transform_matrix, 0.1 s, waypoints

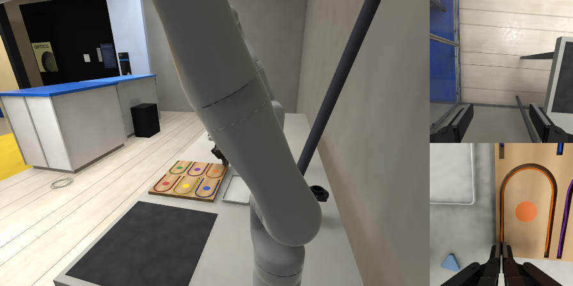R 274 -309 41, -11 -1 -99, 99 -5 -11, 2. L 446 606 228, 0 0 -100, 0 -100 0, 85. Camera 97 656 524, 21 -91 -36, -98 -21 -4
right matrix: 0.045 0.993 -0.108 0.274 0.999 -0.046 -0.009 -0.309 -0.014 -0.108 -0.994 0.041; gripper: 0.002
left matrix: 1.000 0.001 0.000 0.446 0.001 -1.000 0.000 0.606 0.000 0.000 -1.000 0.228; gripper: 0.085

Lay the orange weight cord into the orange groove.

right matrix: 0.045 0.994 -0.100 0.274 0.999 -0.046 -0.007 -0.309 -0.012 -0.100 -0.995 0.041; gripper: 0.009
